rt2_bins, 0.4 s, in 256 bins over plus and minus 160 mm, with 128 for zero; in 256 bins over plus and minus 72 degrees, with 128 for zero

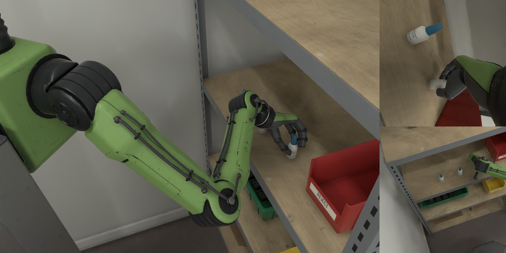R 452 -490 1075, -18 -54 -82, 95 -30 0, 25, tips 15 27 124, 21 66 125, 4 68 125, -13 62 122. Camera -252 -585 1792, 63 39 -67, 46 -88 -9

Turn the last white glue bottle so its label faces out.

0 112 146 124 128 128 135 198 128 128 128 128 128 128 128 128 128 128 128 128
